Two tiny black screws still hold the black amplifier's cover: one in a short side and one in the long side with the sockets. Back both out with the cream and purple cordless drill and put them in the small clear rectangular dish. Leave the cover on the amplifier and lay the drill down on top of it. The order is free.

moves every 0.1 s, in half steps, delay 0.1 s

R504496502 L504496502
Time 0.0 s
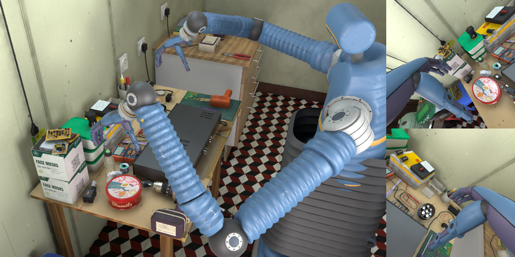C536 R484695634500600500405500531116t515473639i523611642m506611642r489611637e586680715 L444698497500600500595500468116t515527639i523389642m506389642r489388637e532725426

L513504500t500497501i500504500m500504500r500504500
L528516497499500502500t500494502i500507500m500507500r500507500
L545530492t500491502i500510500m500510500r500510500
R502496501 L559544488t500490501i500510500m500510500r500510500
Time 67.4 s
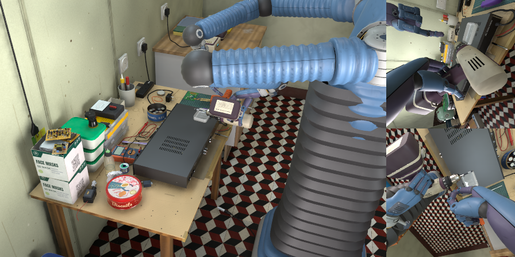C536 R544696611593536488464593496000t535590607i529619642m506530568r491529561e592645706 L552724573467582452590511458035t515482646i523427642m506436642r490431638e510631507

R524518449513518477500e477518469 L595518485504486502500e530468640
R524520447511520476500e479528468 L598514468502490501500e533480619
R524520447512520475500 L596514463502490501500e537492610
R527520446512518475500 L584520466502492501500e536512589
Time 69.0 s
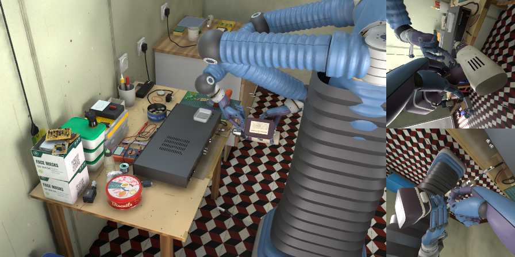C536 R567722578594504465503598518000t535590607i529619642m506530568r491529561e587665691 L583740564474581448595511470035t515482646i523427642m506436642r490431638e523633551

hold
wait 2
R502498496 L501492498
R500498496
hold
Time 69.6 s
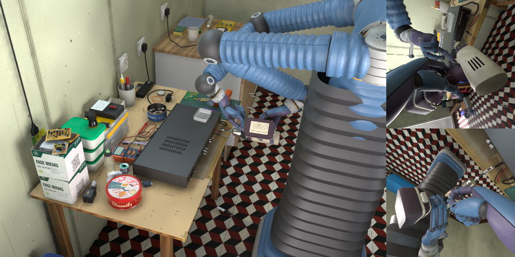C536 R567723578593504465502598518000t535590607i529619642m506530568r491529561e587665691 L583740564474581448595511470035t515482646i523427642m506436642r490431638e523633551

hold
hold
R496498500 L490492502504504502500e496494489
R488498501 L480492504502508501500e491490481
R486496502 L474492503502508501500e487490472
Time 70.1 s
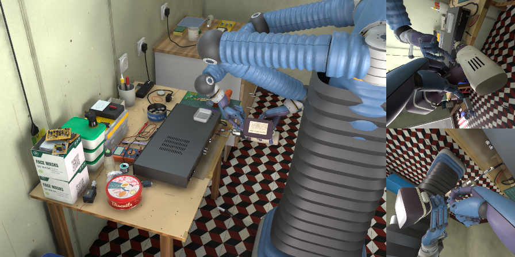C536 R566723578593504465502598518000t535590607i529619642m506530568r491529561e586665690 L582740565474581448594510468035t515482646i523427642m506436642r490431638e523633550

R488496501 L477490502502508501500e488492473
R494498499
L497490501
hold
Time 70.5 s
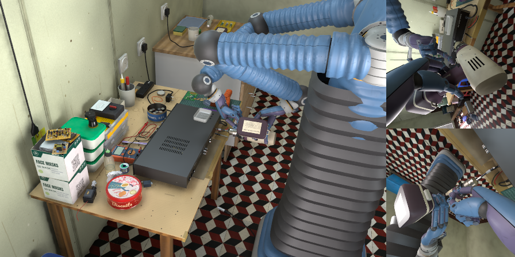C536 R564723579593504465502598518000t535590607i529619642m506530568r491529561e586665690 L578740565473581449593509464035t515482646i523427642m506436642r490431638e520632545

hold
hold
R497496503 L501488503e498506490
R491496505500502500500 L502486505e498512486
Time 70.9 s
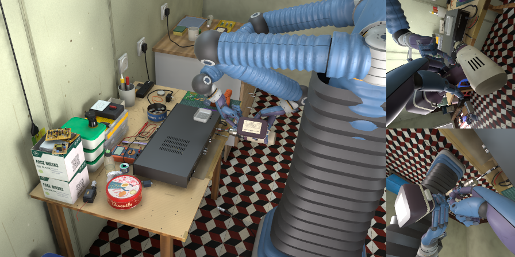C536 R564723579593504465502598518000t535590607i529619642m506530568r491529561e586665690 L578740565472581449593509464035t515482646i523427642m506436642r490431638e520632546

R494496504 L500486504e498510486
L499488502e499500493
R503496497 L500490500503500503500e499498497
R504496495 L500490500e500496500
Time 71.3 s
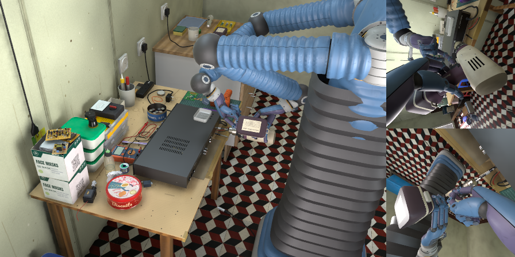C536 R562722580593504464503598518000t535590607i529619642m506530568r491529561e586665690 L577740566472581449593509464035t515482646i523427642m506436642r490431638e519633543

L500492500e500496500
Le498494499
hold
R503498499
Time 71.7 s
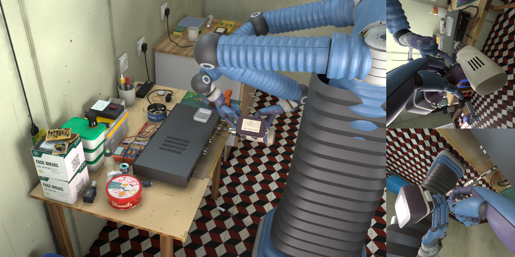C536 R563722580593504464503598518000t535590607i529619642m506530568r491529561e586665690 L577740566472581448593509464035t515482646i523427642m506436642r490431638e519633543

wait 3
L502492501
hold
L500492500
R503496497 L498490499
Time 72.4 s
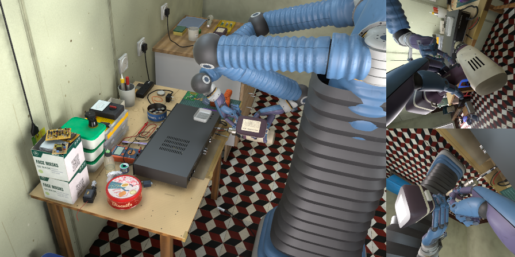C536 R563722580593504464503598518000t535590607i529619642m506530568r491529561e586665690 L577740566472581448593509464035t515482646i523427642m506436642r490431638e519633543

L497490501
hold
R502498496 L499490502505500504500
hold
